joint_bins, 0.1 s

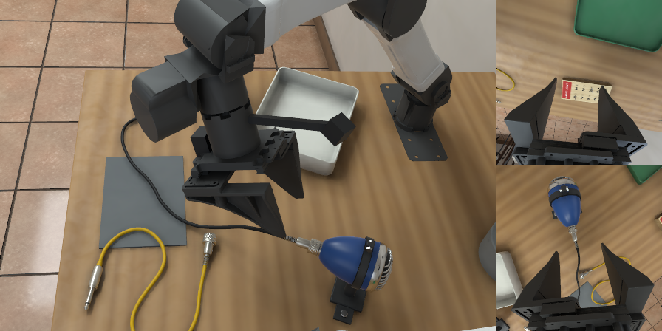R joints 30 41 54 90 64 54, 351 -8 134, -29 34 -89, 46 87 18, 75. L joints 0 26 75 80 89 1, 398 294 112, -2 -2 -100, -2 100 -2, 75. Camera 493 394 663, -14 -66 -74, -99 11 9

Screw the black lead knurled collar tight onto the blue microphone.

done
